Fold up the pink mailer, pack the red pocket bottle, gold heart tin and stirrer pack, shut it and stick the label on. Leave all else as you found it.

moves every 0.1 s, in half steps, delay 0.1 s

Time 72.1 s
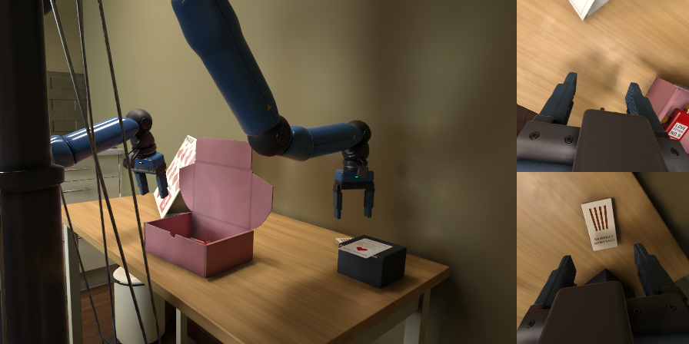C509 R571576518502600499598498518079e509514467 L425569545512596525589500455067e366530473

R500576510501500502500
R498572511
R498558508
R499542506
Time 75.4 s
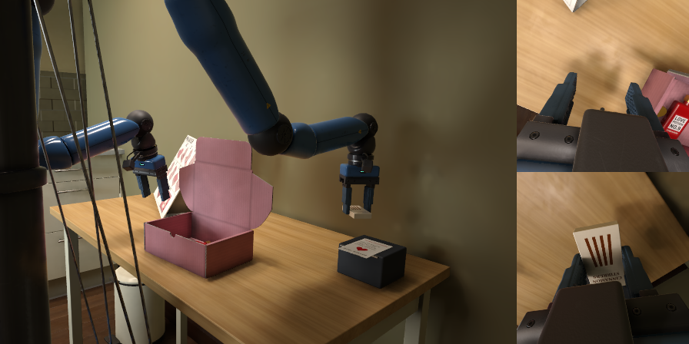C509 R572569505500600499599500512048e507512455 L427570538513596523587500450067e363530468

B447509449
B454508455
R503504508 B466506466
B482504481
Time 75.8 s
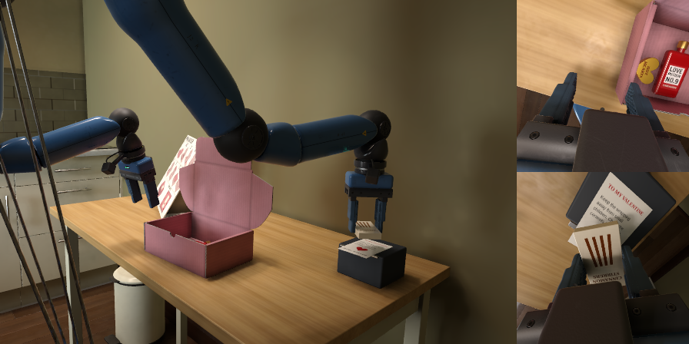C509 R564567459501600500600499497048e494512422 L426568514517596522578501437067e353530457

hold
hold
hold
hold
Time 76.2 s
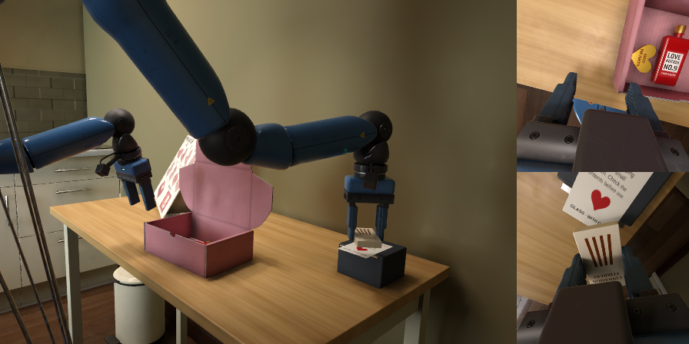C509 R562568452500600500600500493048e491512416 L426569511518596521576500435067e351530455

hold
hold
hold
hold
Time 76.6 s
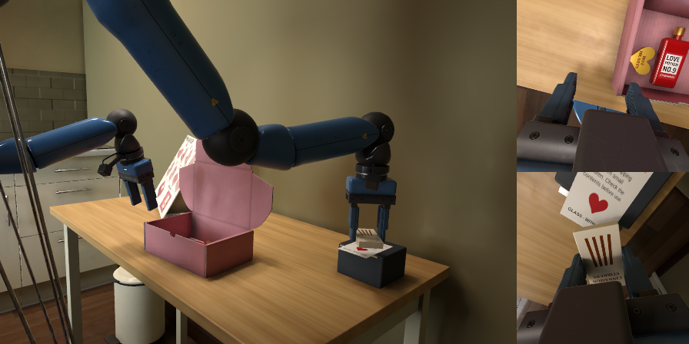C509 R563568452500600500600500493048e491512416 L426569511517596521576500435067e352530455

hold
hold
R453502516509500492500 L502492530505532489467
R405504532517500486500 L502482559511566478500
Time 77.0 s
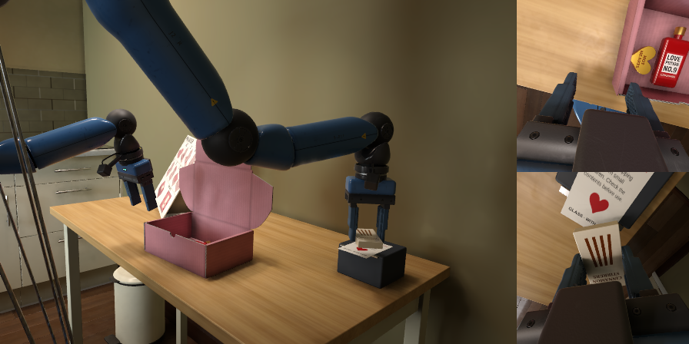C509 R563568452500600500600500493048e491512416 L427569511517596521576500435067e351530455

R383504538519500485500 L500478570512578472500
R383502542519500485500 L501478572514578471500
R386506543514502488500 L505480574515576473500
R389508543511506492500 L510480574515576473500
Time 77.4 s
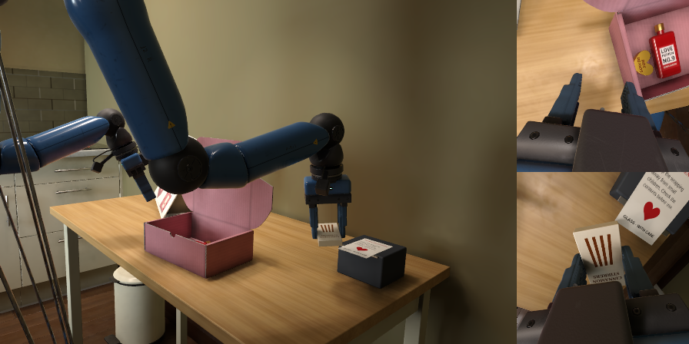C509 R544569458510599511599491493048e468525409 L427565523541590513538496408055e356530455

R390508542510518500500 L516478569513578474500
R388508542507532507500 L525476563515578475500
R386506543502538510500 L535472554515576475500
R386506543499538513500 L540472543513570476500
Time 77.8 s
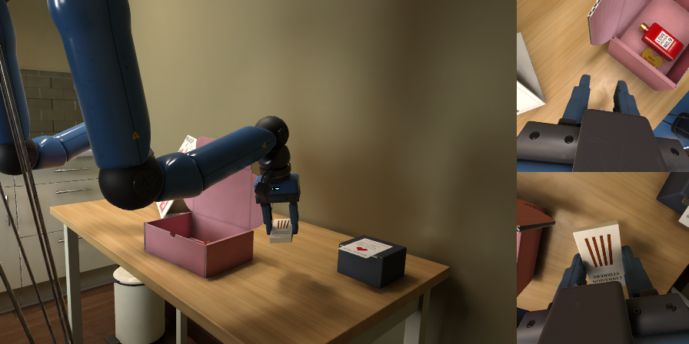C509 R516570469516597517597488478048e452529402 L431560540562578488474506404034e365529474

R388506542494538516500 L534476532511554480500
R386508540489540520500 L528484519507540485500
R395506539486538519500 L517492507504522492500
R409504534487532516500 L506496501
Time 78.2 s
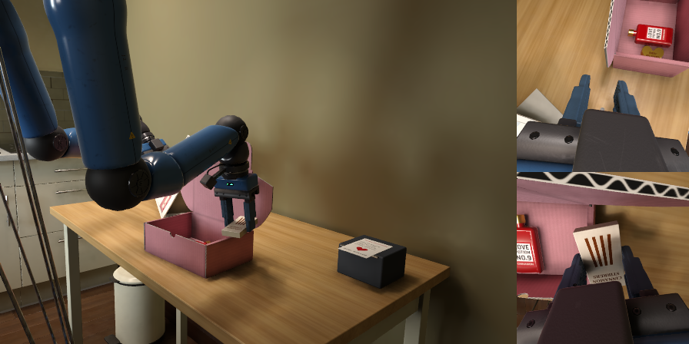C509 R491572478509599510587496451048e449529403 L438555548563570466438519424034e373524493

R431502524490524514500
R453500516492516510500
R477500509
R495500503499502503500
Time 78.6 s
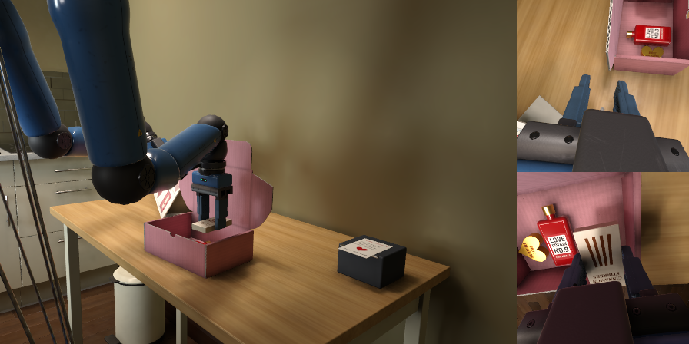C509 R475573483501600500576499435048e449528409 L439555548563569465436521426034e373523495

hold
hold
R499536498
R499572498
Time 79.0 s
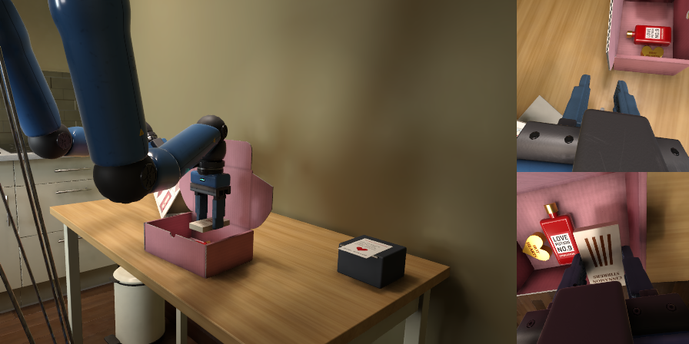C509 R475573484500600500576500435048e449528410 L439555548563569465436521426034e373523494

R499586496
R502582496
R501568497
R501548497500500500510
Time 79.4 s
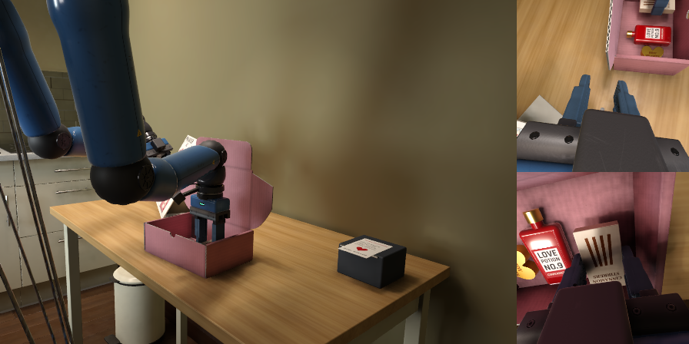C509 R475590483500600500576500435048e448529408 L439555548563569465436521426034e373523494

R499524498
hold
hold
hold
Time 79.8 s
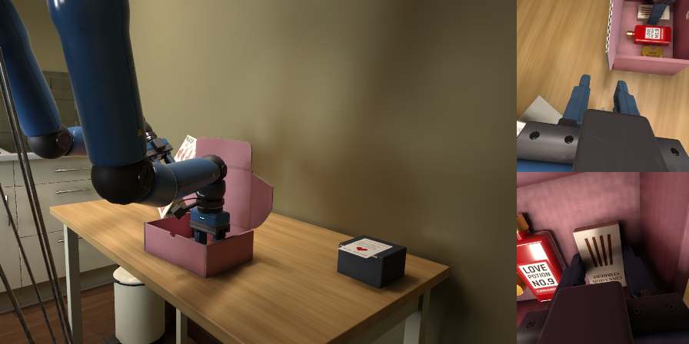C509 R475596483500600500576500435058e448529408 L439555548563569465436521426034e373523494

hold
R500492500
R500454500
R500414500
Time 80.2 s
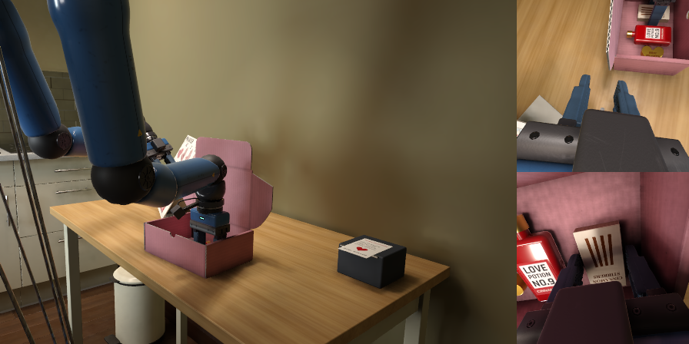C509 R475596483500600500576500435058e448529408 L439555548563569465436521426034e373523494

R500396500
R507400495502496499475
R536430485518468497500
R568460472535438495500
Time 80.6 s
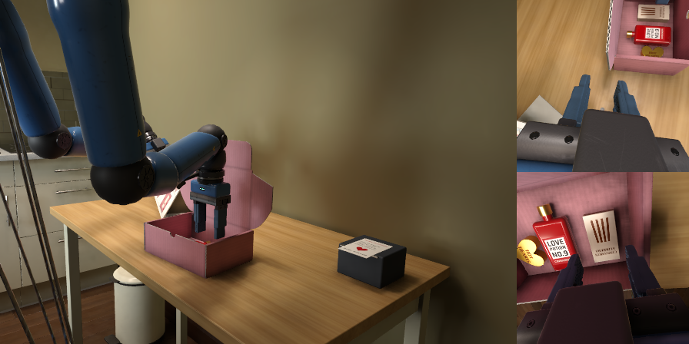C509 R475576483500600501577500436058e448529408 L439555548563569465436521426034e373523494

R584472463543426492500
R586472462543424492500
R581474466542424490500
R580474469542426490500
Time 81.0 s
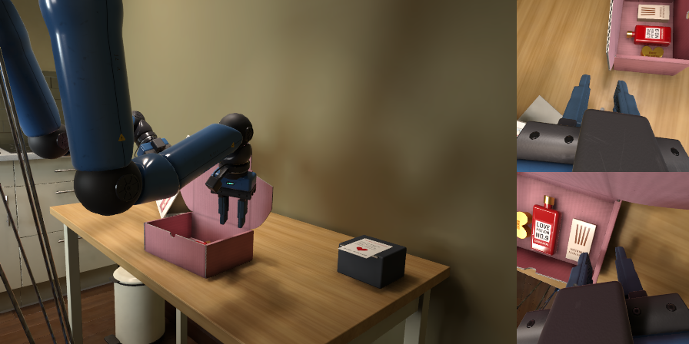C509 R492568476496595530598509483033e447530397 L439555548563569465436521426034e373523494

R581474473542424490500
R583470479542424490500
R576466504543426492500
R563462527540430491500
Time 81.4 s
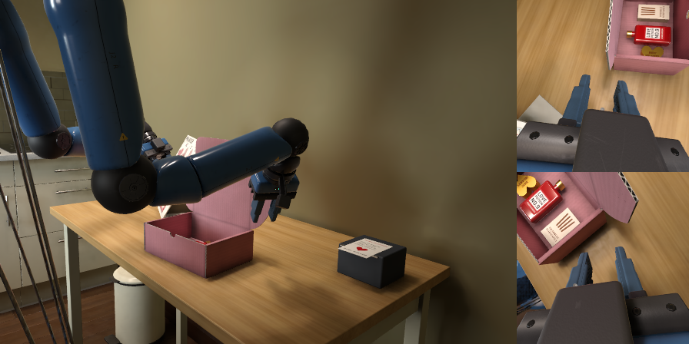C509 R509562470478582552591499540033e455529399 L439555548563569465436521426034e373523494

R541468538531444493500
R521478534521460495500
R508488521512480496500
R500494507
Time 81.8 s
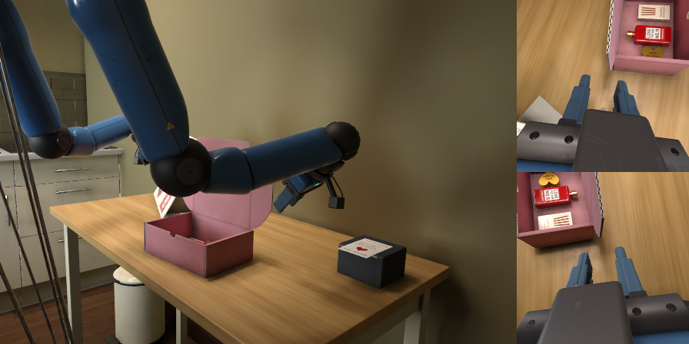C509 R520556477457570557566481573033e474523407 L439555548563569465436521426034e373523494

R497498499500500500500
hold
R498500501 L503500498
R486502512497500502500 L514502488497500502500
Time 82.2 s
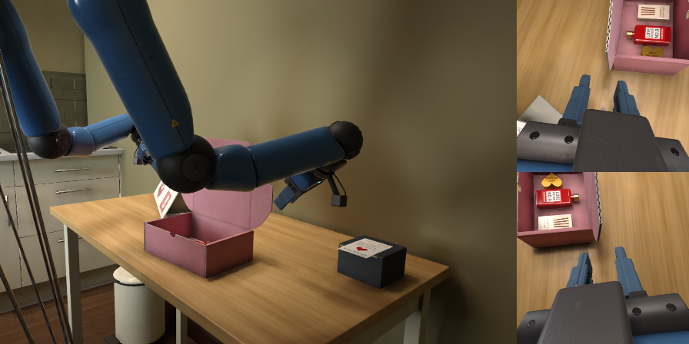C509 R519555478456569557564480574033e475523408 L439555548563569465436521426034e373523494

R473504524493500505466 L526504475492500506466
R467504530490500507500 L533504470491500508500
R469504526491500508500 L529502472491500508500
R478502513493500507500 L518500480492500506500
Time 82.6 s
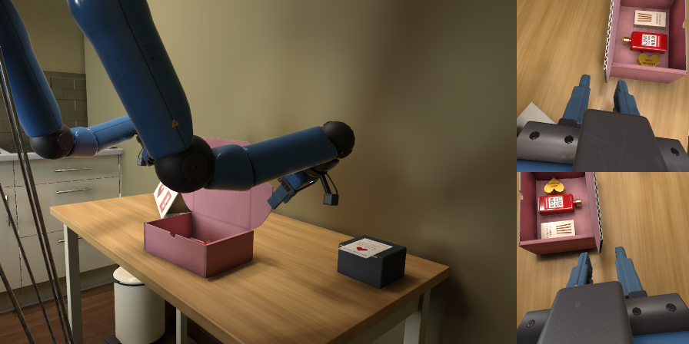C509 R515556482454570554565485575033e474523410 L444556544560570462436515425034e375523494

R485500503495500503500 L505500487495500503500
R491498497497500502500 L498500490497500502500
R488500494498502504500 L495500489497498502500
R482502488501516502500 L489502481499484498500
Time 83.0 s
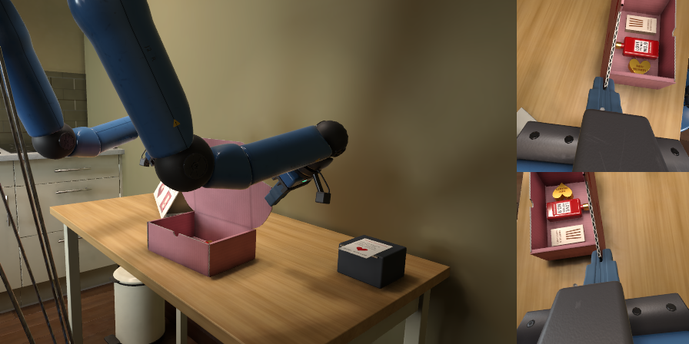C509 R511556483451571551565491575001e473523411 L446556540558570459435509424002e376523493

R475502481506536501500 L483504473501464494500
R463506475508562502500 L481506459500438493500
R453508474509582503500 L482508449499420491500
R446508482511590505500 L489508442496410491500
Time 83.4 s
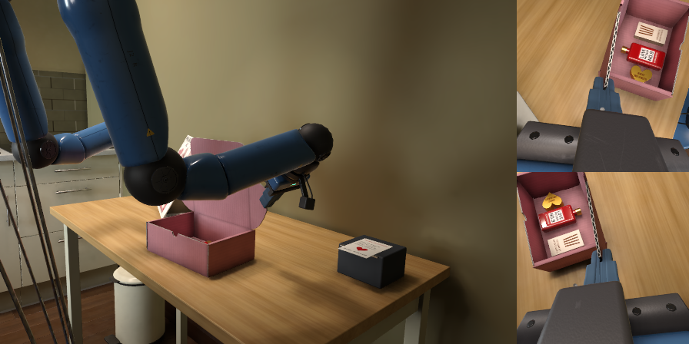C509 R507556480466568565583490554001e459528401 L443556536569568476459510410002e368528478

R444508490510592508500 L496510442493408490500
R452506497510578508500 L503508452496422491500
R463506503508560504500 L508506465497440492500
R474504508506548505500 L512506475495452493500
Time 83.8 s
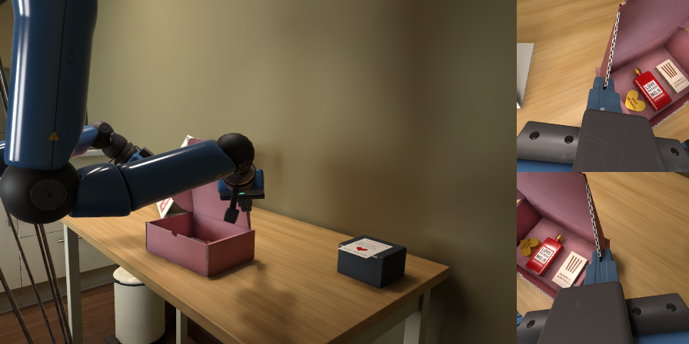C509 R496558476513562577599492490001e428529379 L440558525575562525525509404002e350529447

R479504508505542504500 L511506478497458495500
R479504508505540504500 L511506478497462495500
R480504509505538504500 L512506479497462495500
R481506511505538504500 L514506481497462495500
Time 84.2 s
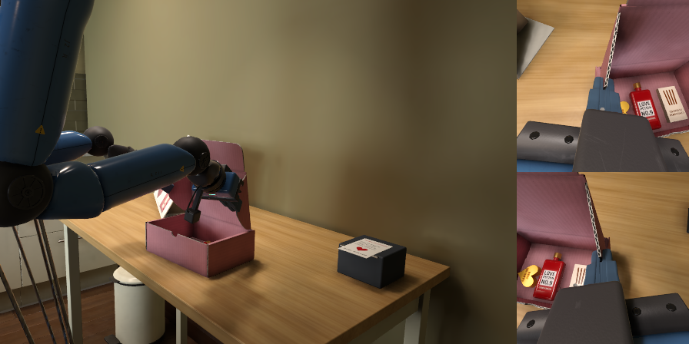C509 R491558478538559571590496456001e428526367 L442558520565559548557504418002e339527446

R480506514508540504500 L516506481497460492500
R480506514509542503500 L516508481499460491500
R482514503515530494500 L506514481507472485500
R485524489525512483500 L492524481521488478500
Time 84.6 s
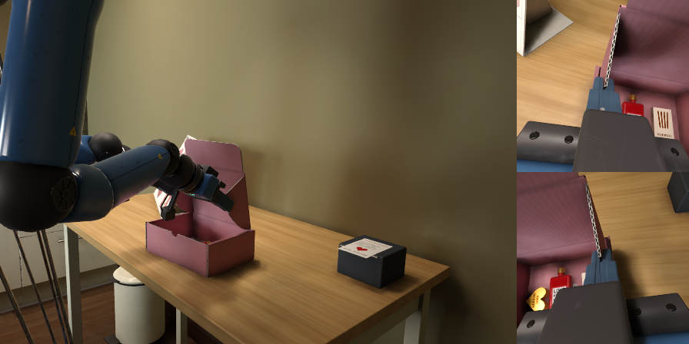C509 R487559480557556560572501431001e437527366 L445559516551555566579499439002e339528455

R485530479529500475500 L482532481529500475500
R487532478528498473500 L480534482530504477500
R490530482527496472500 L481532486531506478500
R497532485524492471500 L484532491531508481500
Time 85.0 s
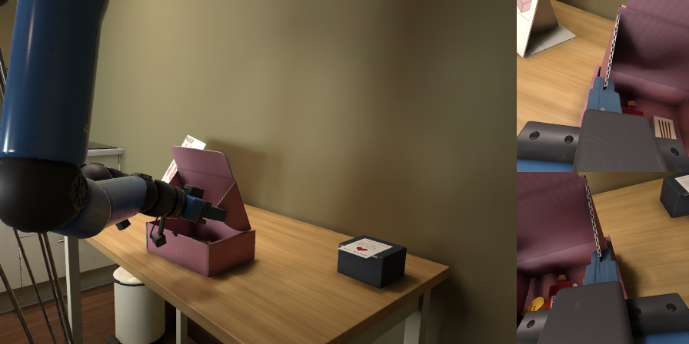C509 R483565477567532567570504429001e441525360 L443565512557532576581496441002e333526458

R498524490517492479500 L491526497524508486524
R499510496508498490500 L496512498
R500500500502500499500
R500498500
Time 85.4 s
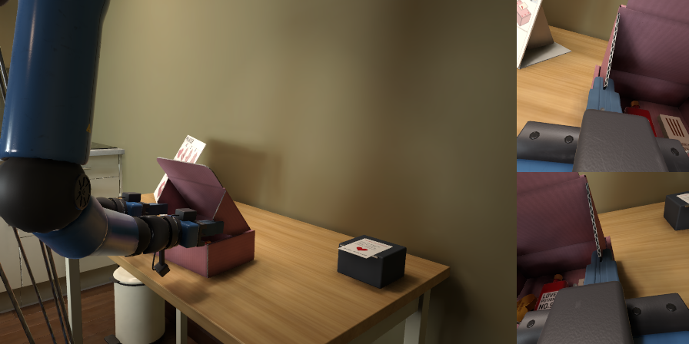C509 R482570474567512574574502433001e442525361 L441570511563512576577498436002e333526459

hold
hold
L487498485
L465494456
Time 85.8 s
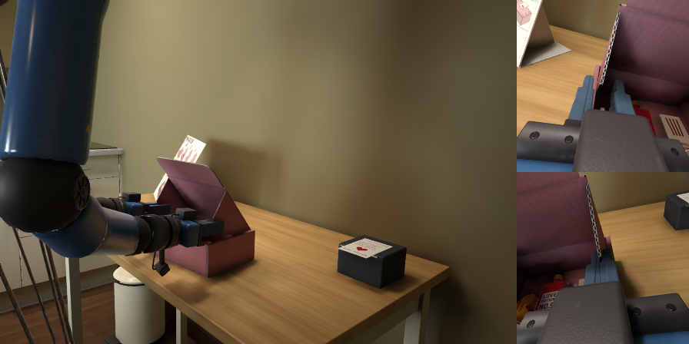C509 R482570474567513574574502433001e442525361 L441570510563513577577498437026e333526459

L449488458495502511500
L448482492488506528500
L454478518482508537500
L466474521481508535500
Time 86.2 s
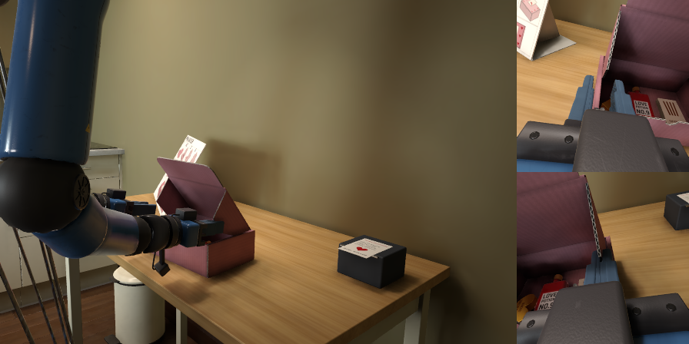C509 R482570474567513574574502433001e442525360 L431568504563523575576503435026e322522462

L478472520483508531500
L482472520486508529500
L485470520487508531500
L490466521484508533500
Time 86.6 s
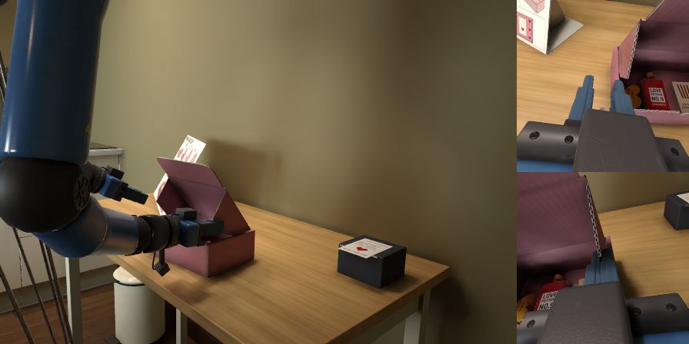C509 R482570474567513574574502433001e442525361 L425562509558547567571512430026e316518449

L495464521484510533500
L504458519491520536538
L518446522507538541500
L529434524519552545500
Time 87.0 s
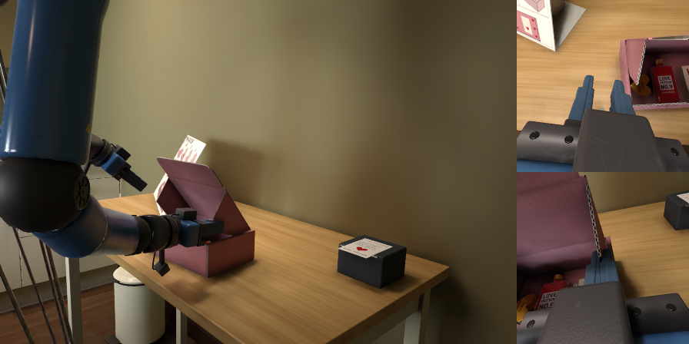C509 R482570474567513574574502433001e442525360 L424553514549566556560521423026e326521442

L534428525524560549500
L538426523525564551500
L547430511525564551500
L555444491525564551500
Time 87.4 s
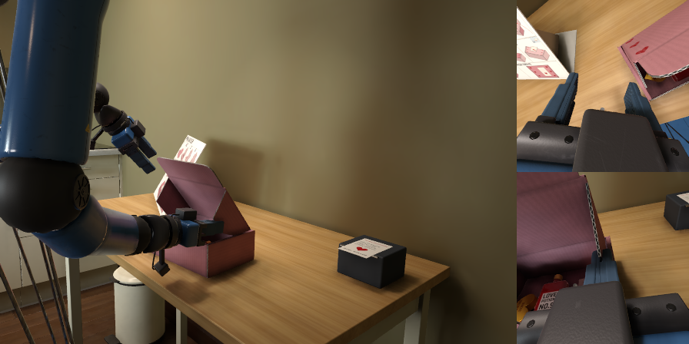C509 R482570474567513574574502433001e442525360 L431538519546575547511548413064e345528451

L561466465525564551500
L567482446524556544500
L574490431515534529500
L577494425506516513500
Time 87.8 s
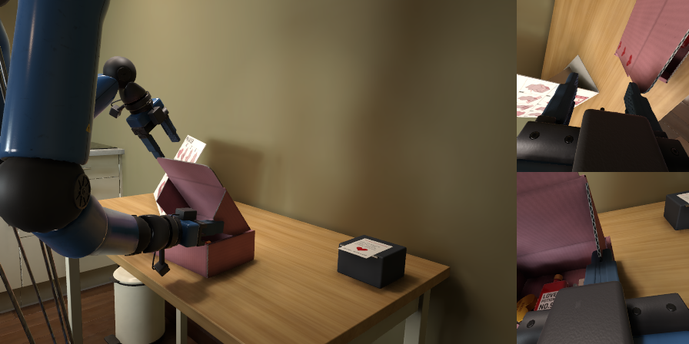C509 R482570474567513573574502433001e442525360 L445529513538582542454557432064e365530463

L576494423
L568494433
L551496450
L532498468
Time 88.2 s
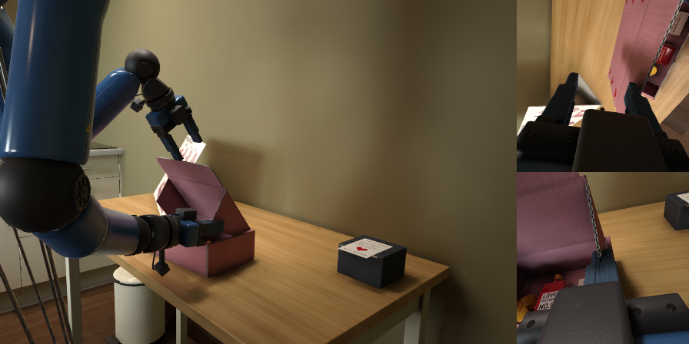C509 R482570474567513574574502433001e442525360 L459528498536583542446556437064e378529464

L513500486
L503500498
hold
L498500501500500500500
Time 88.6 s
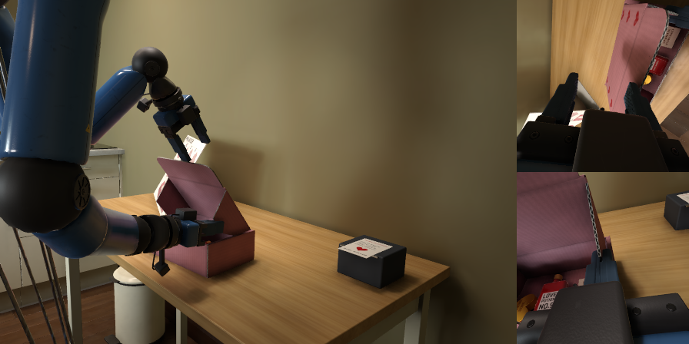C509 R482570474567513574574502433001e442525360 L465527492536583542446556437064e381528463

L500504500
L504518502
L503536501
L492548491497500502500
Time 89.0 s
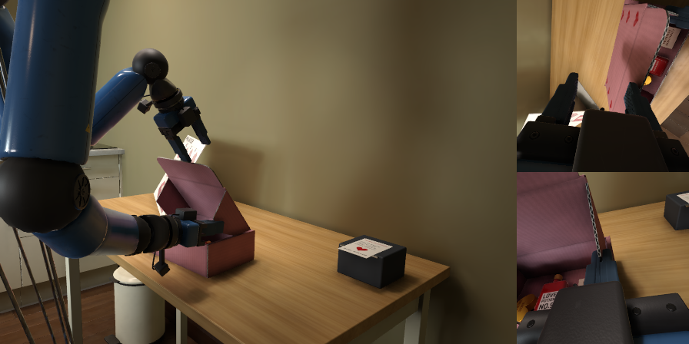C509 R482570474567513574574502433001e442525360 L465529493536583542446556437064e380528463

L486554483493500507500
L490562490490500510500
L500568500486500512495
L503568505483500514500
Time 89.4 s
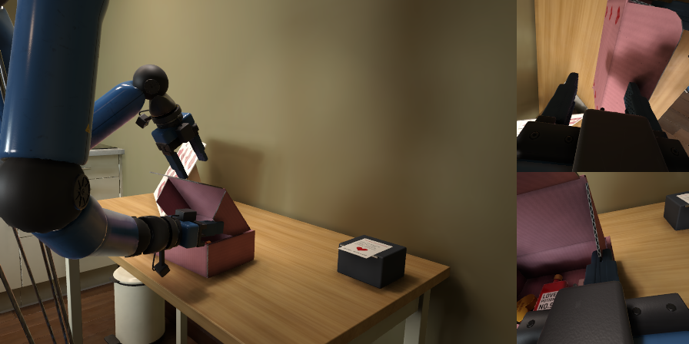C509 R482570474567512573574502433001e442525361 L464540490533586538444550435064e376529462

L505562507480500516483
L507550510480500516500
L509538513483500514475
L513526515488500511500
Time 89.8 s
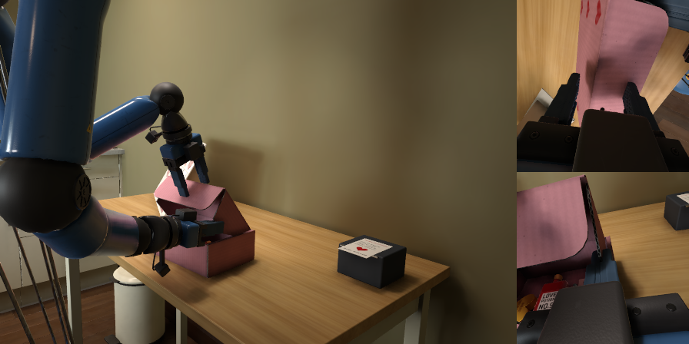C509 R483570475567513574574502433001e442525361 L465553491522594525439533428053e379528464

R497500499502500499512 L509522513490500510500
L506516508
L502508503498500501497
L501506502
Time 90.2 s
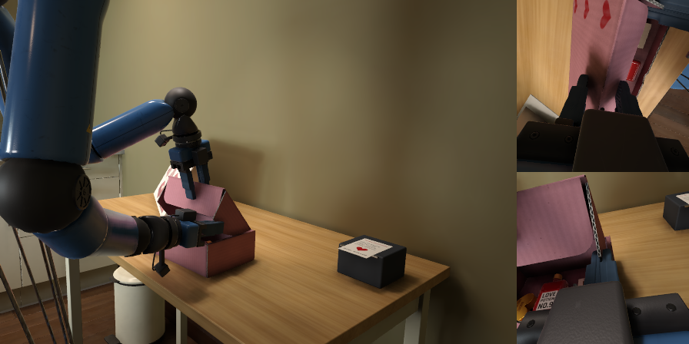C509 R482570474567512573574502432001e442525361 L467556494516597518437524427039e384527467

hold
hold
hold
hold
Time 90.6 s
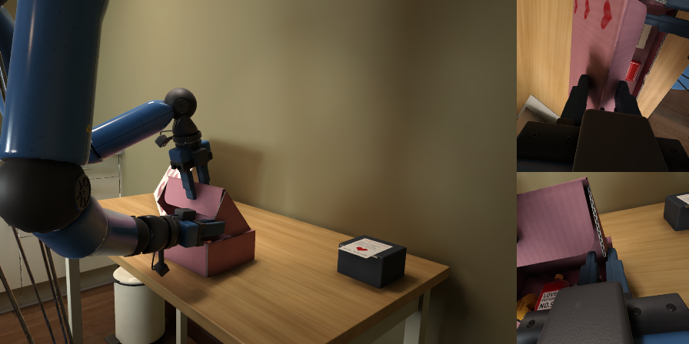C509 R482570474567512573574502432013e442525361 L467556494516597519437525427037e384527467

R499500498
R491496487
R481494472
R475494457
R478494454
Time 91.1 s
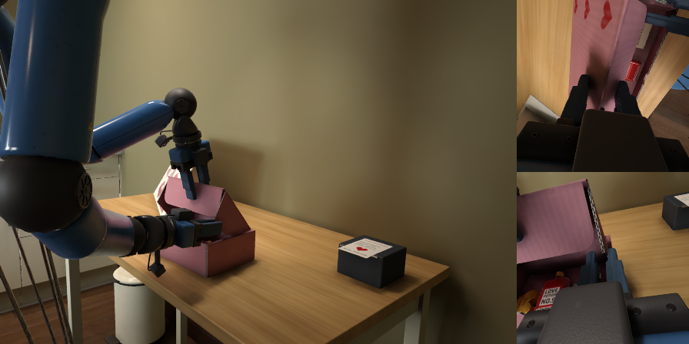C509 R480569471567512573574502432013e444524358 L467556494516597519437525427037e384527467

R489496474
R497498492
hold
hold
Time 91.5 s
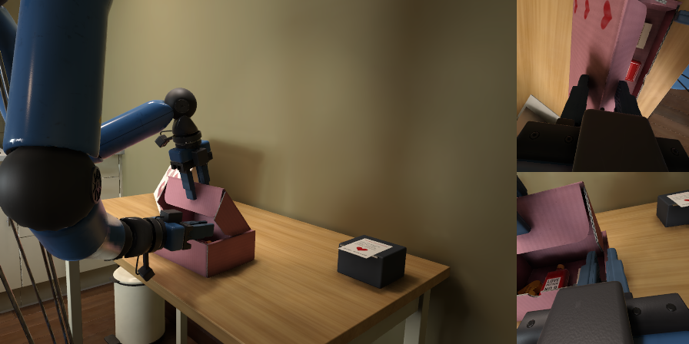C509 R477568465567512573574502433013e448522353 L467556494516597519437525427037e384527467

R499462503479494488524 L494518495510500490500
R501424502461486476500 L488530486522500482500
R500412500456484472500 L483534483526500477500
R500414500457484469500 L485534486526500477500
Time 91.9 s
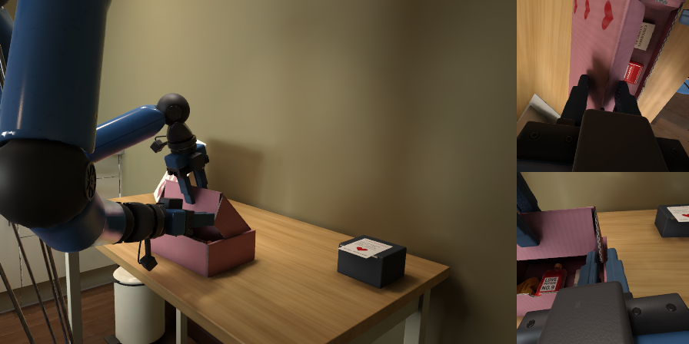C509 R477560465564517575576486437013e447519348 L465559492522594526438535429037e377529464

R501416502458484471500 L488534486524498478500
R511428502461486471500 L490532490522500480500
R528444498463488475500 L493530493521500481500
R538454495467490477500 L493528493520500484500
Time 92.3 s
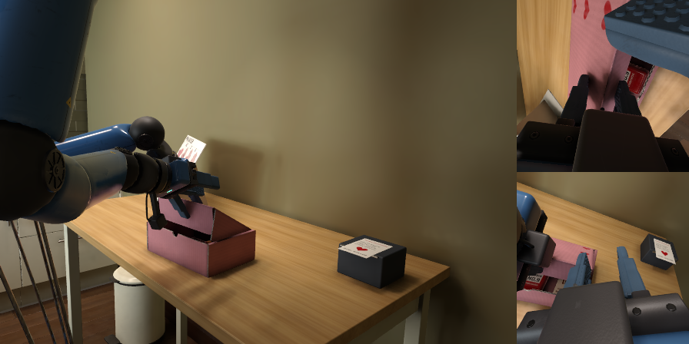C509 R478542465561528575576453456037e443516342 L463566489537582543446557438037e362530461

R540456494467488477500 L493528493519500485510
R545470495467488477500 L495520496512500489500
R554486494468488478500 L496510498
R560496492468488478500
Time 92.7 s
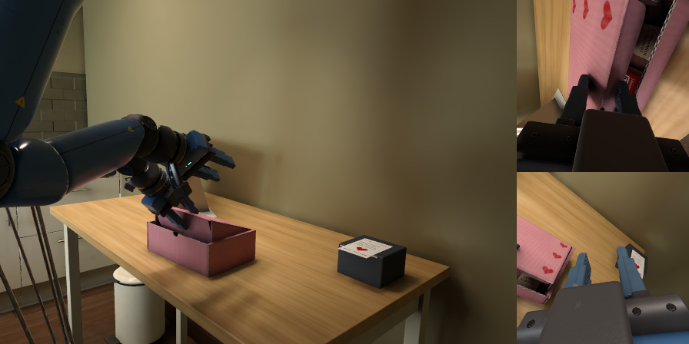C509 R487534463560536571569432476037e429517345 L462571488546571553453570446037e355530462

R562496491468488478500 L500502500498500501521
R569498491463488475500 L499500498491500508500
R581502490458486471500 L494502492479500519500
R590506489455484470500 L491504487471500525512
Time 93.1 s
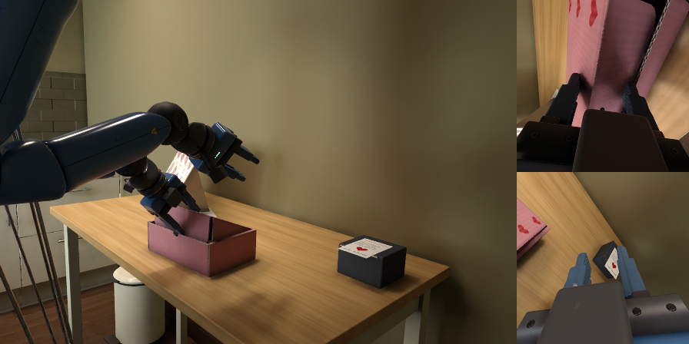C509 R501533461561543567557418501037e419521359 L461571488544574551452568444058e355530461

R599520485460486474500 L489504484463500531500
R606538485468490478500 L486504483459500536506
R602560485481494486500 L486514483462500533500
R590578486 L487524485468500527500
